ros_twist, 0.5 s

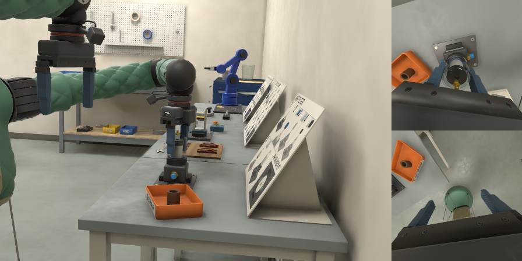R 541 -144 1061, 0 0 -100, -10 -100 0, 110. L 623 252 904, 0 0 -100, 22 97 0, 53. Camera 1039 -846 1166, -31 93 -17, 95 32 5

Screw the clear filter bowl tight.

right_twist: {linear: {x: 0.000, y: 0.000, z: 0.000}, angular: {x: 0.00, y: 0.00, z: 0.00}}
right_gripper: {position: 0.110}
left_twist: {linear: {x: 0.000, y: -0.001, z: 0.000}, angular: {x: 0.00, y: 0.00, z: 0.00}}
left_gripper: {position: 0.063}
